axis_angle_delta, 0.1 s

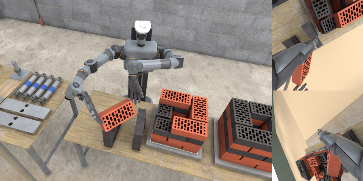R 750 -201 537, 8 100 5, 47 1 -88, 28, tips 58 103 74, 33 143 96, 6 153 101, -23 157 77. L 645 -10 518, 96 3 -28, 28 -11 95, 28, tips 58 -103 74, 33 -143 96, 6 -153 101, -22 -145 96. Base. Camera 1468 -13 1455, -69 0 -72, -5 100 5

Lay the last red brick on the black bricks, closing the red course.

right position: -1.0 1.4 1.3; rotation: 0.83 0.56 0.03 7.1; gripper: 2.9; thumb: 0.0 0.0 0.0; index: 0.0 0.0 0.0; middle: 0.0 0.0 -0.1; ring: 0.5 -4.1 4.1
left position: 0.4 -1.3 1.2; rotation: -0.76 -0.48 0.43 8.0; gripper: 2.8; thumb: 0.0 0.0 0.0; index: 0.0 0.1 0.1; middle: 0.0 0.0 0.0; ring: 0.3 3.0 2.3
base: 0.0 0.0 -0.3
